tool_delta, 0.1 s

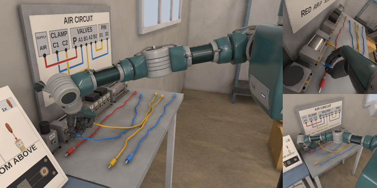R -227 407 659, -20 98 -2, 35 9 93, 8, tips 15 36 124, 24 59 125, 6 59 125, -10 42 56, -22 42 51. Base. Camera 454, 0 37 93, 100 0 0

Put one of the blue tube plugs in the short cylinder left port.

R503503500500500500492t503519493i498491496m500490496r500500500l501499501 B500500500
